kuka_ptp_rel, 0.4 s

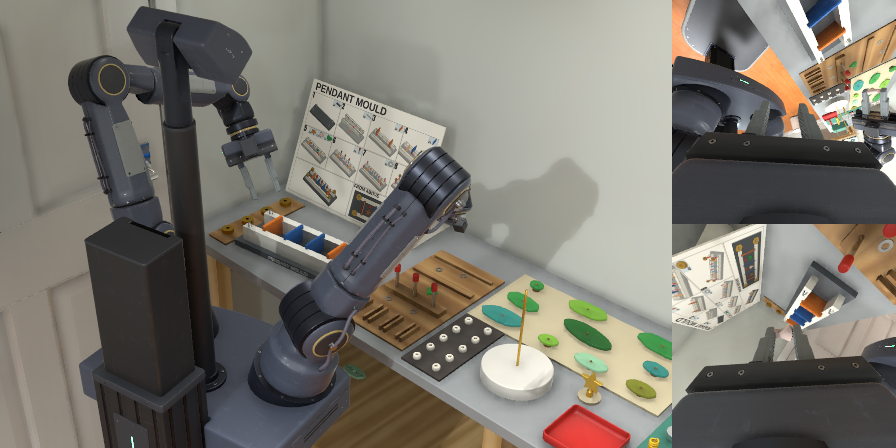R joints 29 21 28 109 35 42 33, 477 -108 176, 27 77 -58, -80 -15 -57, 26. L joints 13 8 20 106 11 76 46, 350 127 223, -19 -53 -82, 69 -67 28, 41. Torso joints 475. Camera -1077 -991 1236, 71 47 -52, 55 -84 0

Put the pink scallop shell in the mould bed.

R: PTP_REL {A1 17.64, A2 4.68, A3 17.10, A4 6.69, A5 25.21, A6 5.15, A7 -40.08}
R: GRIP(17.8)
L: PTP_REL {A1 -0.17, A2 17.18, A3 -0.34, A4 -8.66, A5 20.16, A6 0.95, A7 16.53}
